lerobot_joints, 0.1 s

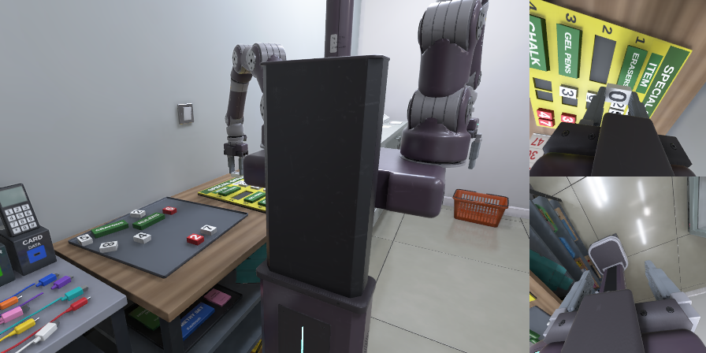R joints 10 -5 29 129 0 27 2, 293 -230 240, 0 0 -100, -21 -98 0, 94. L joints 55 37 35 78 0 31 125, 301 539 104, 0 0 -100, -1 100 0, 42. Torso joints 826. Base. Camera -681 -202 457, 81 50 -30, 52 -86 -2
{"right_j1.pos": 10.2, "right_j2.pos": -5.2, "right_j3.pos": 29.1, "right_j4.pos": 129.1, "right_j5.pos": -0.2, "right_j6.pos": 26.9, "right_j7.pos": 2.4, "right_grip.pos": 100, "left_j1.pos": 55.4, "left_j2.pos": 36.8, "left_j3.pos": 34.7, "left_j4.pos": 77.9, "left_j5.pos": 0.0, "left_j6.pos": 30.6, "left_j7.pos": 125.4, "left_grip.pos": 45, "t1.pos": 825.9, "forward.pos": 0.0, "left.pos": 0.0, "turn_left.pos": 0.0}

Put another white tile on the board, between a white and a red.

{"right_j1.pos": 10.2, "right_j2.pos": -5.1, "right_j3.pos": 29.1, "right_j4.pos": 129.1, "right_j5.pos": -0.1, "right_j6.pos": 27.0, "right_j7.pos": 2.2, "right_grip.pos": 100, "left_j1.pos": 47.7, "left_j2.pos": 40.6, "left_j3.pos": 33.6, "left_j4.pos": 74.5, "left_j5.pos": 0.9, "left_j6.pos": 31.4, "left_j7.pos": 130.3, "left_grip.pos": 33, "t1.pos": 825.9, "forward.pos": 0.1, "left.pos": 0.1, "turn_left.pos": 0.0}
